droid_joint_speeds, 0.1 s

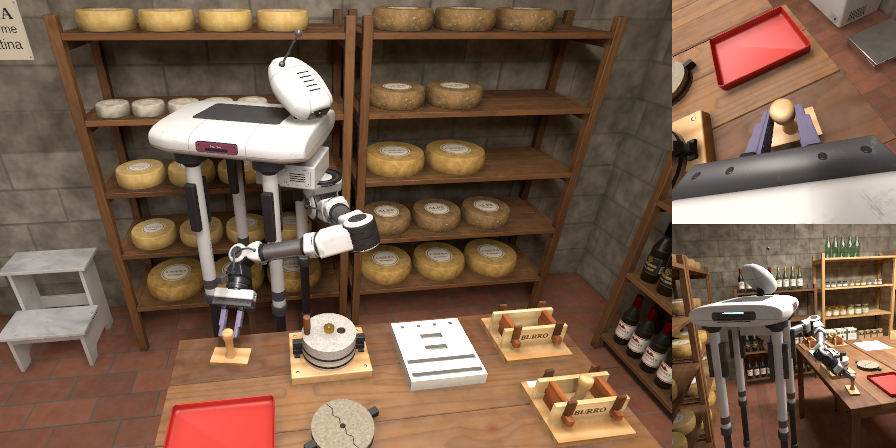R joints 52 104 101 129 136 83 -107, 103 -509 90, 9 -76 -64, -99 -11 0, 31. Torso joints 597. Base. Camera 579 -1317 951, -19 85 -50, 97 22 1

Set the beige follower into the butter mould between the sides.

[0.00, 0.00, 0.00, 0.00, 0.00, 0.00, 0.00, 0.51, 0.000, 0.000, 0.000, 0.00]
